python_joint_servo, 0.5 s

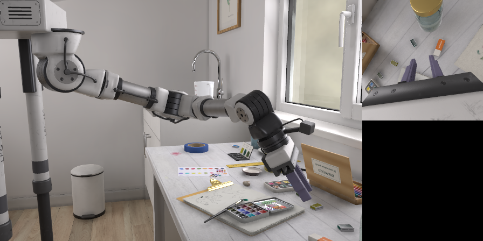R joints -29 72 88 101 133 76 -42, 823 -227 96, 51 -17 -84, -47 -88 -11, 33. Torso joints 638. Base. Camera 482 -920 367, 9 99 -15, 100 -9 -1
arm.servo_j([-0.514, 1.259, 1.529, 1.761, 2.320, 1.319, -0.740])
arm.gripper.move(0.033)
torso.move(0.638)
base.move(0.000, 0.000, 0.000)

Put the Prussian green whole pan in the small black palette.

arm.servo_j([-0.423, 1.176, 1.506, 1.587, 2.541, 1.268, -1.021])
